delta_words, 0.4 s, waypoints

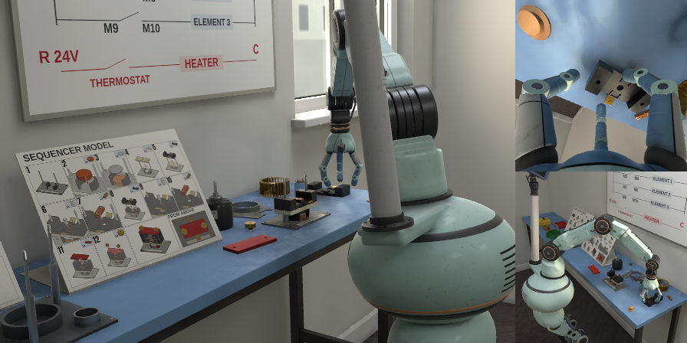R 239 398 1861, 0 100 0, -82 0 57, 71, tips 0 -44 147, 38 22 147, -38 22 147. Base. Camera 445, -1 19 98, 100 4 0

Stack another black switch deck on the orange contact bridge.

R left 1 down 37 near 1 close 1t500500500i500500500m500500500 B500500500
